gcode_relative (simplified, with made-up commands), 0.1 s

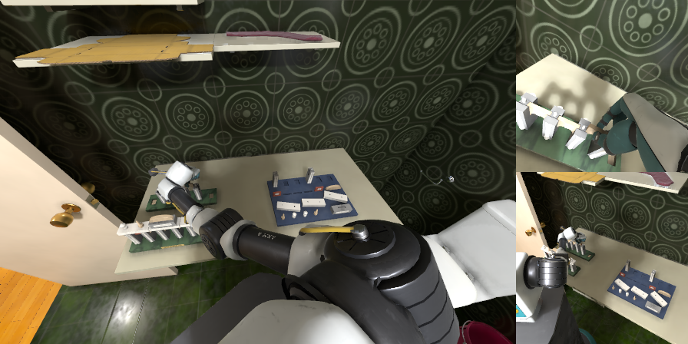R 684 -117 130, 12 13 -98, 83 -56 3, 0, tips 16 38 124, 16 56 125, 7 45 63, -10 43 56, -22 42 50. Base. Head -38 46. Camera 56 -52 764, 55 -43 -72, -62 -79 0

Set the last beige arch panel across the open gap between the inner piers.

G91 G1 X-0.2 Y0.3 Z-4.3
